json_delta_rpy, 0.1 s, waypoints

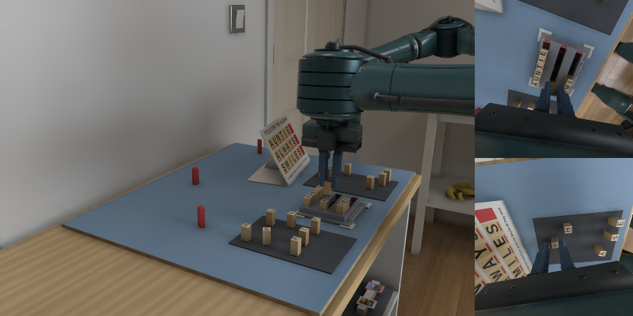R 512 -190 871, 0 0 -100, -99 -14 0, 19. L 445 24 885, 0 1 -100, -100 -7 0, 13. Base. Camera 152 860 1222, 50 -81 -31, -85 -52 -1

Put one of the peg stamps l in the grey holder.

{"right": {"position": {"x": 0.1, "y": 0.6, "z": 0.0}}, "left": {"position": {"x": 1.0, "y": -1.6, "z": 0.1}, "rotation": {"roll": -0.4, "pitch": -0.3, "yaw": -3.0}, "grip": 0.00}, "base": {"forward": 0.1, "left": 0.4, "turn_left": 0.0}}
